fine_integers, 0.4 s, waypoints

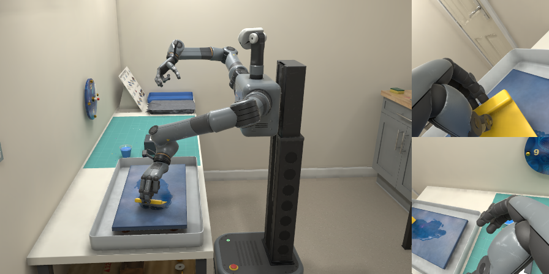R 457 -169 386, -32 72 -62, 94 17 -30, 78, tips 17 -1 123, 28 94 125, 6 94 125, -13 40 67. L 526 514 95, 12 33 -94, -29 -89 -35, 15, tips 17 -33 122, 25 -64 124, 6 -64 124, -14 -43 56. Base. Camera 395 1717 764, -6 -94 -34, -100 6 0
45734,-16870,38603,-15772,-16305,-4063,7835,1657,-75,12328,2788,9399,12487,560,9421,12463,-1311,4029,6656,52605,51435,9460,-27490,4395,-960,1482,1718,-3300,12229,2510,-6435,12425,560,-6429,12391,-1357,-4292,5610,0,0,0

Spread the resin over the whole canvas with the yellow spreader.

45702,-16891,38610,-15768,-16307,-4066,7846,1675,-37,12407,2781,9417,12484,560,9424,12459,-1314,3994,6654,52551,51436,8745,-27489,4392,-964,0,1919,-4995,11630,2415,-5489,12110,560,-5652,12058,-1347,-4296,5601,1,0,2
